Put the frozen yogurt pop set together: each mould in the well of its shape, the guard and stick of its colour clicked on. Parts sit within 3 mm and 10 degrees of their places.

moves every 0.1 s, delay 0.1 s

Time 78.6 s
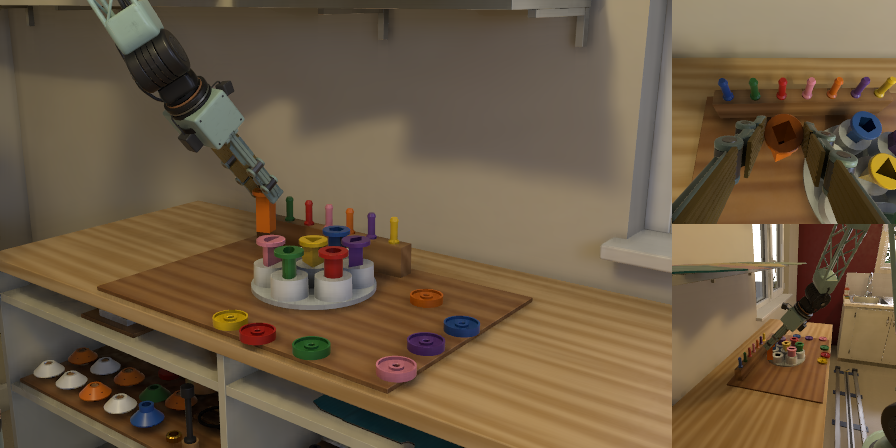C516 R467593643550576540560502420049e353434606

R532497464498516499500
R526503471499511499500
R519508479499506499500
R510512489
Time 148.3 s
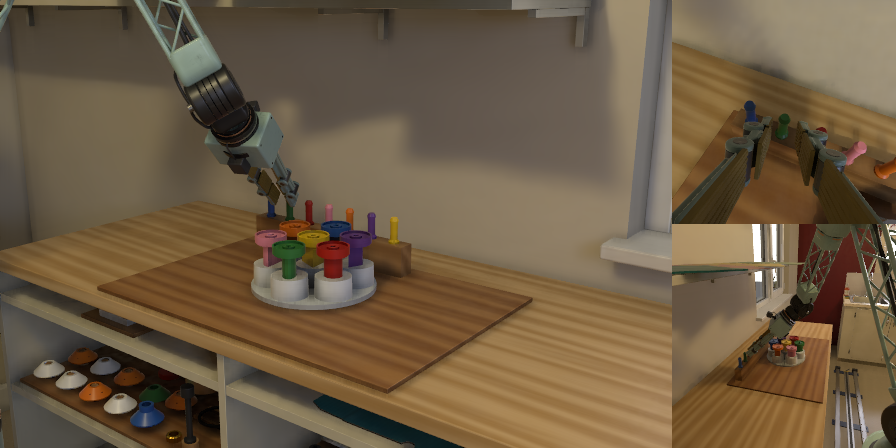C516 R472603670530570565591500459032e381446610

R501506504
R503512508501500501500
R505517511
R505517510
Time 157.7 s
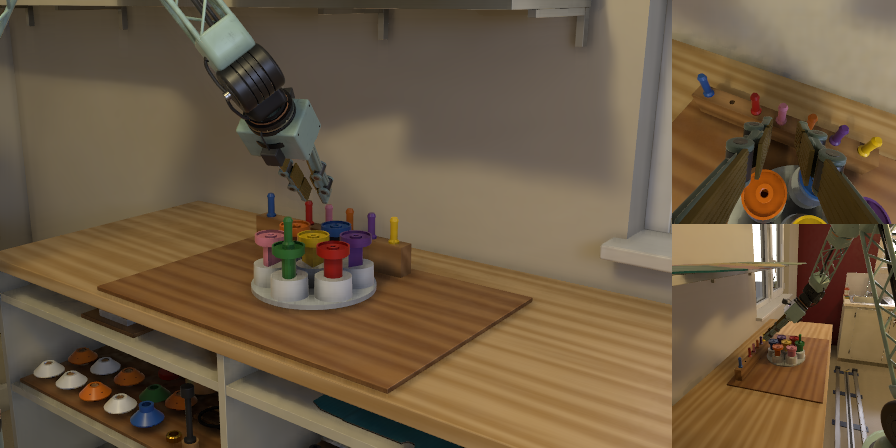C516 R490596647528571565591501460032e387449598

R508521522502501498500
R505515513
R502508504501501499500
hold
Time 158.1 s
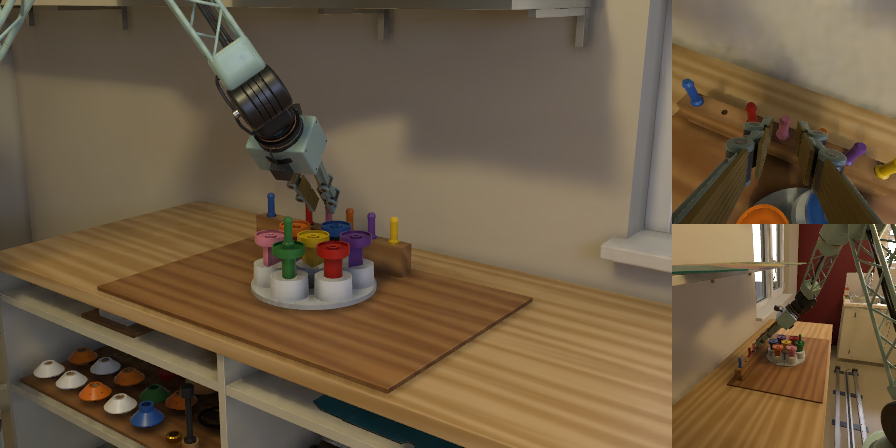C516 R493603653529569566591500459032e393453601

hold
hold
R501506503
R502512505
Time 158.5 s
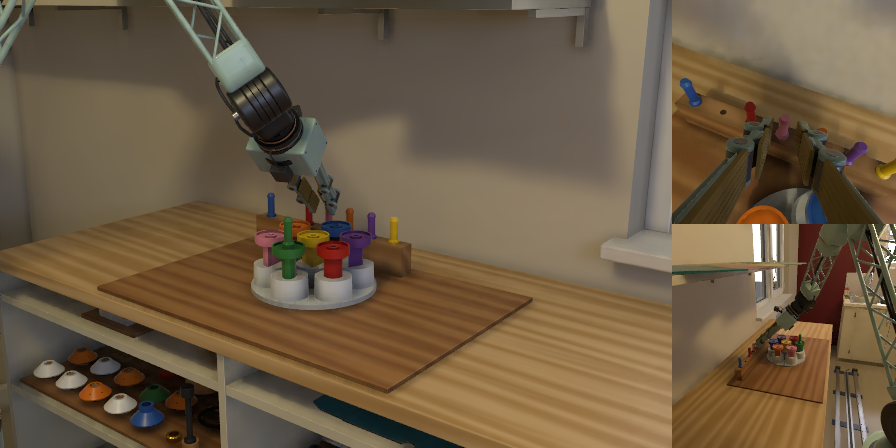C516 R493604654530569566591500459032e394453601

R504517509500499500500
R505516510
R505514509
R503510506
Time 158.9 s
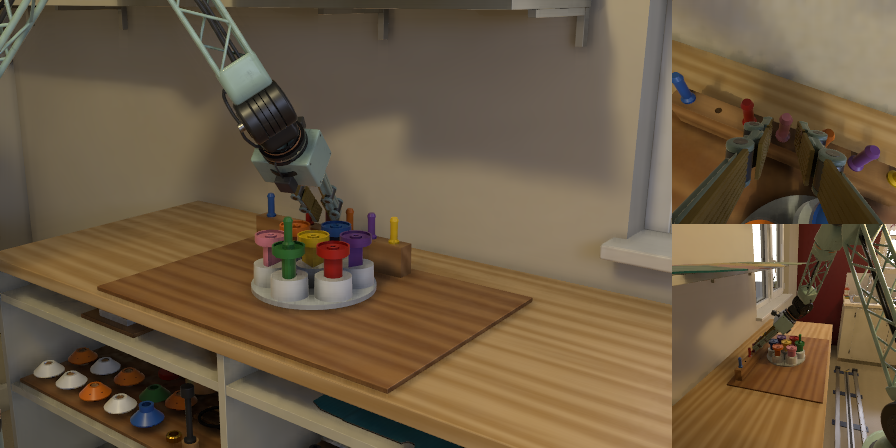C516 R495610657529569566592500460032e400457603

R501505502
hold
hold
R500500500500501500468
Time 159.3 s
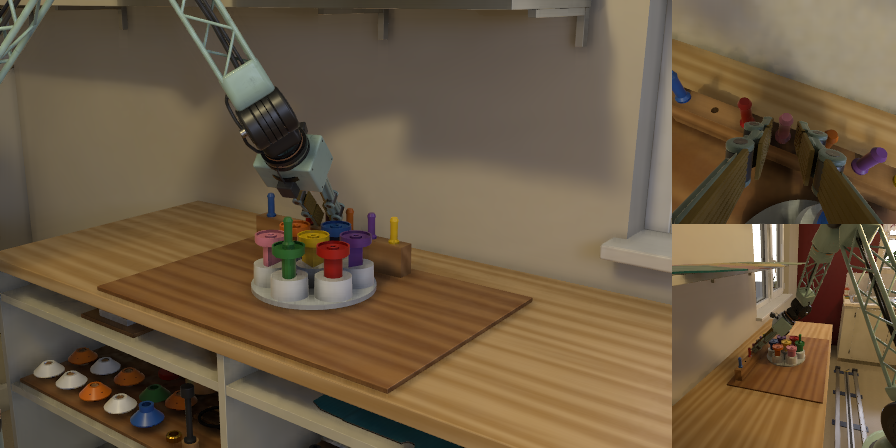C516 R495611658529569566591500460032e401457603

hold
hold
hold
hold
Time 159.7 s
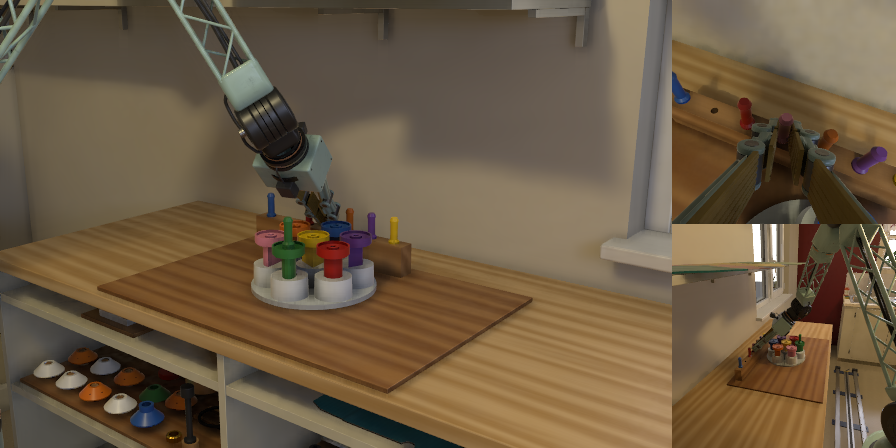C516 R495612658530569566591500459014e401457603

hold
R500499500
R500493500
R500486500
R500472500
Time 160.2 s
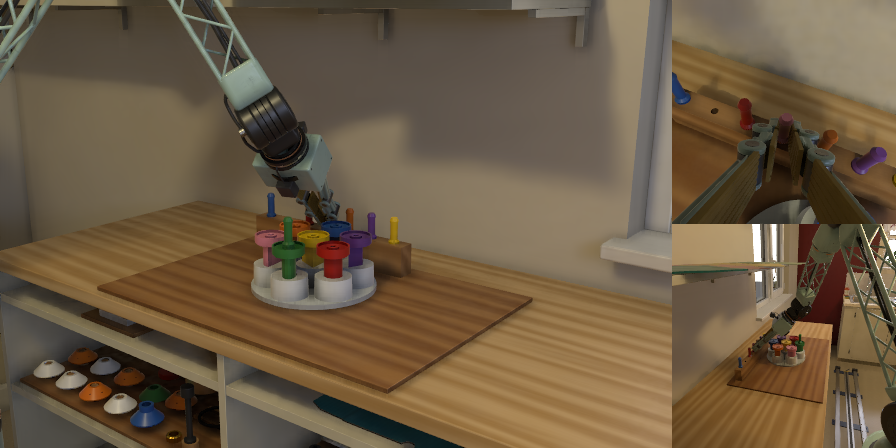C516 R495610658530569566591500459013e399456603

R500462500
R499459499
R498464498
R493470489
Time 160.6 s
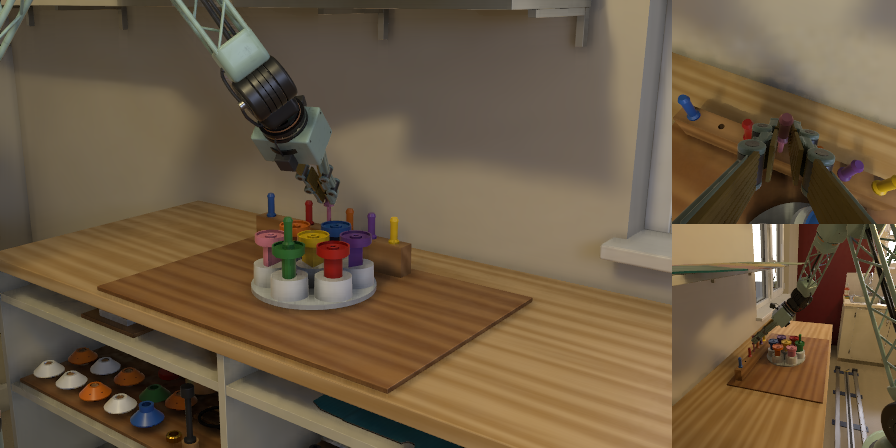C516 R495595658530570565591500458013e388449603

R486473477
R480477465
R477481460
R476485457
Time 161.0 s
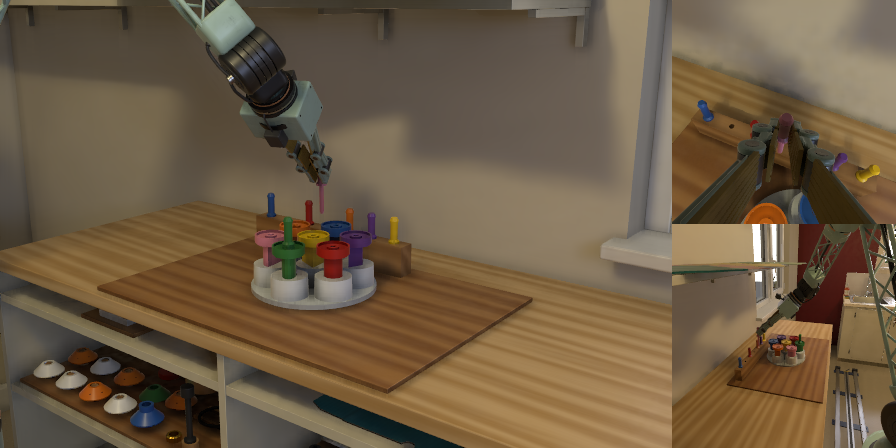C516 R489585647531569566591499458013e377443598

R474488456
R474489456
R474491455
R475494455
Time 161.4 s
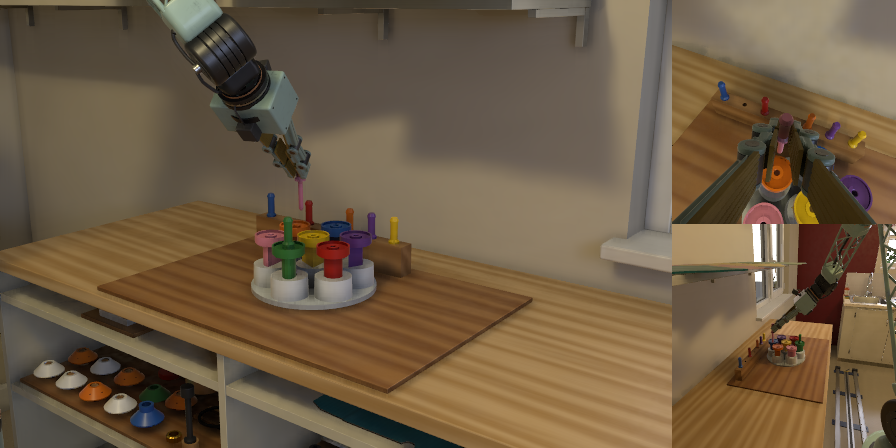C516 R478579629531568566591499458013e367440590

R476498457
R479504465
R486510476
R493515488
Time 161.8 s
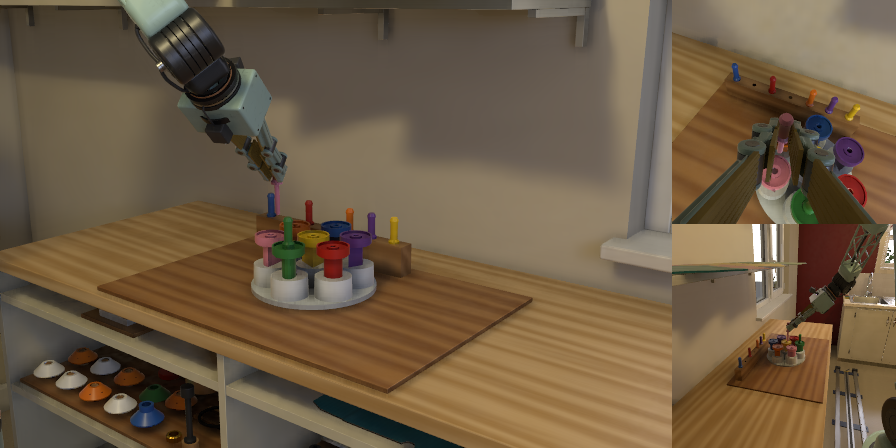C516 R469579613531568566591499458013e363439584

R498515495
R500510500
hold
hold
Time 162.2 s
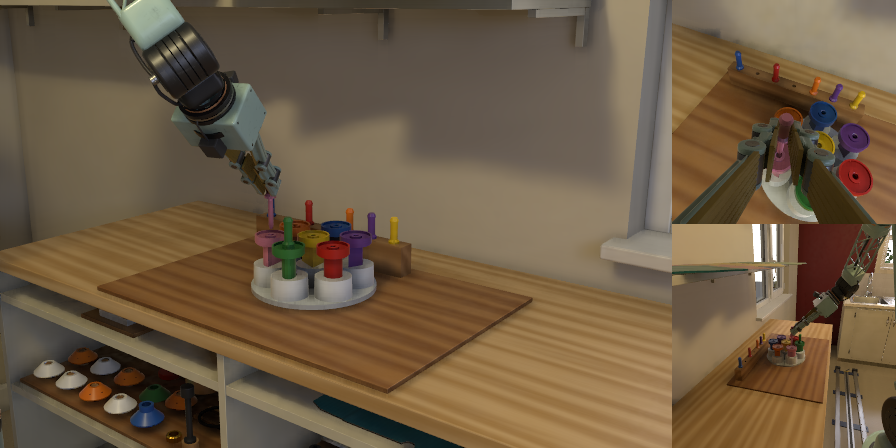C516 R468583611529569566591500459013e366440583

hold
R500502500
R500503500
R500506500
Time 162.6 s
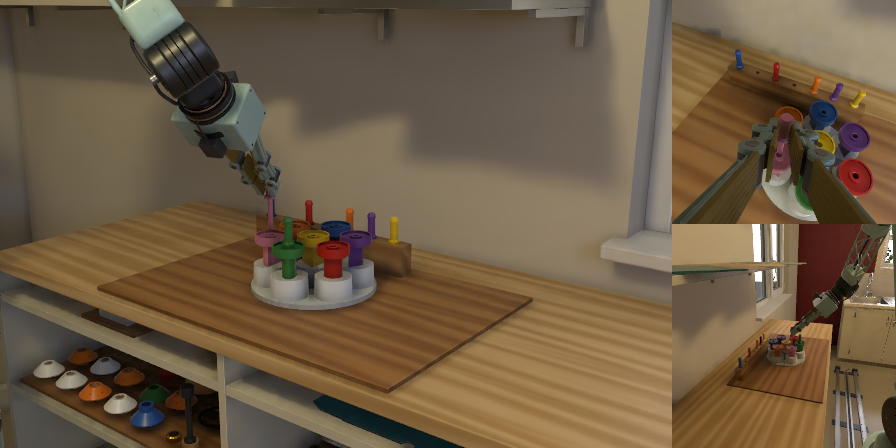C516 R468584611530569566591500459013e366440583

R500508500
R500513500
R500517500499500500500
R500523500
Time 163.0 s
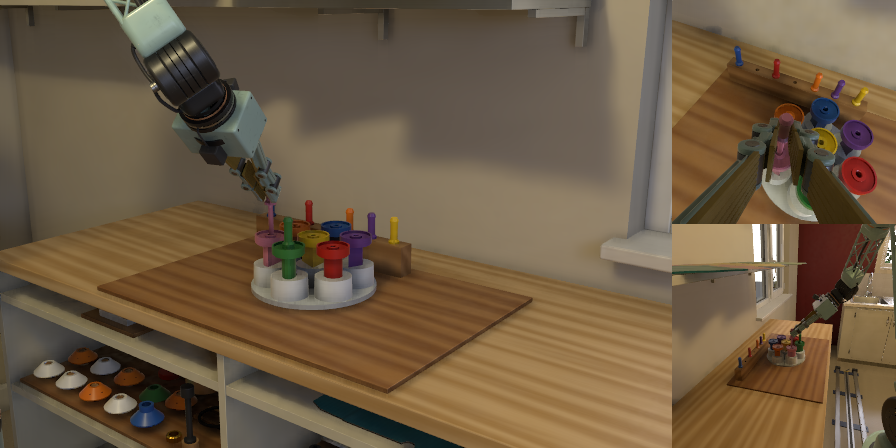C516 R468588611529569566591500459013e370442582

R500527500
R500526500
R499521500
R499516500
